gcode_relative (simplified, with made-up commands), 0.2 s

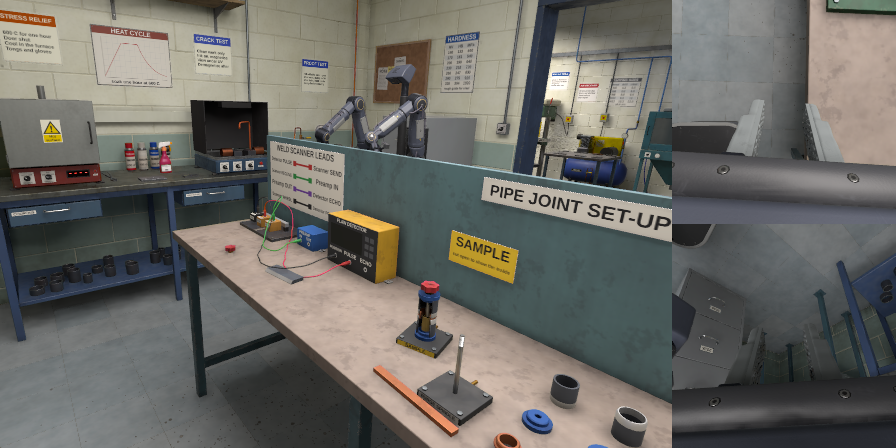R 374 -258 1032, -35 -35 -87, 72 -70 -1, 34. L 380 260 1034, 4 50 -86, 100 -8 0, 34. Base. Camera 1903 1738 1401, -61 -74 -28, -78 63 3

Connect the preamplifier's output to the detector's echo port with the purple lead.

T1 G91 G1 X0.0 Y0.5 Z0.1
T2 G91 G1 X0.0 Y0.5 Z-0.1
M100 (base) 1.5 16.8 0.0
